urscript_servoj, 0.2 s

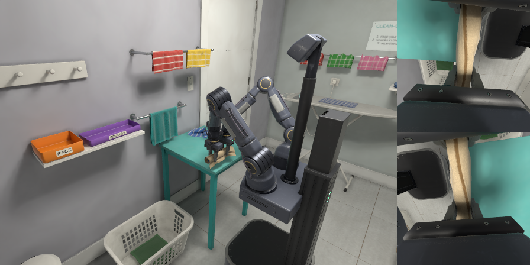R joints -22 44 7 104 -32 47 -35, 413 -20 83, 0 0 -100, 100 -2 0, 29. L joints -10 38 10 110 -37 45 -44, 417 98 82, 0 0 -100, -100 2 0, 30. Torso joints 442. Base. Camera -346 1054 796, 62 -67 -40, -73 -68 1
servoj([-0.3889, 0.7683, 0.1281, 1.8218, -0.5597, 0.8149, -0.6151]) # right
rq_move(188) # right
servoj([-0.1678, 0.6589, 0.1729, 1.9248, -0.6402, 0.7869, -0.7741]) # left
rq_move(186) # left
set_torso([0.442])
set_base([0.000, 0.000, 0.0000])

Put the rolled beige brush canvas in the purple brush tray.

servoj([-0.3898, 0.7671, 0.1276, 1.8235, -0.5617, 0.8133, -0.6151]) # right
rq_move(196) # right
servoj([-0.1670, 0.6589, 0.1737, 1.9240, -0.6394, 0.7886, -0.7764]) # left
rq_move(194) # left
set_base([0.000, 0.010, 0.0000])
